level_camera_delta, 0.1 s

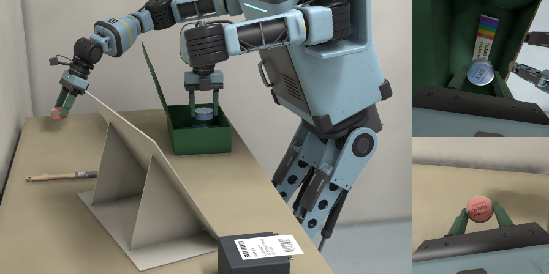R -469 600 1989, -44 86 -25, -50 0 87, 55. L -14 574 1867, 0 100 0, 99 0 12, 55. Base. Camera 671, 0 33 94, 100 1 0

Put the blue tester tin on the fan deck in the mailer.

R500500500500500500495 L500538500500500500495 B500500500
